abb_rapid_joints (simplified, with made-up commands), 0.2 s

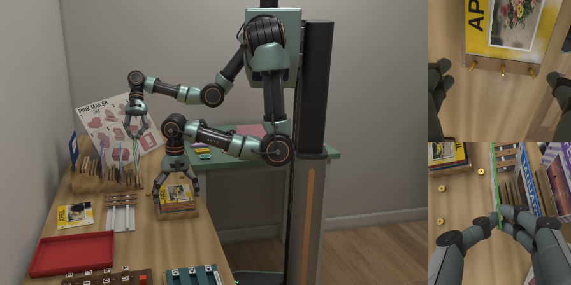R joints 30 -7 76 31 -106 4, 550 -49 177, -8 58 -81, 99 13 0, 0, tips 0 -8 145, 12 6 146, -12 6 147. L joints -13 7 119 8 -105 25, 343 260 80, 1 -1 -100, -94 -35 -1, 118, tips 0 68 145, 12 -66 147, -12 -66 147. Torso joints 824. Base. Camera 132 1413 668, 7 -94 -33, -100 -7 -1
T_ROB_R: MoveAbsJ [29.8,-7.2,75.7,30.6,-105.9,4.5], v10, fine, tool0;
T_ROB_R: g_MoveTo 0.0;
T_ROB_R: Set_thumb [0.0,-7.9,145.1];
T_ROB_R: Set_index [11.5,6.5,146.3];
T_ROB_R: Set_middle [-11.5,6.1,146.6];
T_ROB_L: MoveAbsJ [-13.2,7.2,119.5,7.8,-105.1,24.5], v10, fine, tool0;
T_ROB_L: g_MoveTo 117.7;
T_ROB_L: Set_thumb [0.0,68.4,145.2];
T_ROB_L: Set_index [11.5,-66.5,146.9];
T_ROB_L: Set_middle [-11.5,-66.3,146.8];
Set_torso [823.8];
Set_base [0.0,0.0,0.0];

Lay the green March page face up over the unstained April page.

T_ROB_R: MoveAbsJ [34.0,-9.0,69.2,30.8,-107.5,17.6], v150, fine, tool0;
T_ROB_R: g_MoveTo 0.1;
T_ROB_R: Set_thumb [0.0,7.2,137.8];
T_ROB_R: Set_index [11.5,-4.6,141.1];
T_ROB_R: Set_middle [-11.5,-7.3,140.5];
T_ROB_L: MoveAbsJ [-9.4,5.4,122.6,9.3,-106.2,17.2], v300, fine, tool0;
T_ROB_L: g_MoveTo 118.4;
T_ROB_L: Set_thumb [0.0,68.0,145.3];
T_ROB_L: Set_index [11.5,-67.1,147.0];
T_ROB_L: Set_middle [-11.5,-66.7,146.7];
Set_base [0.1,0.2,0.0];
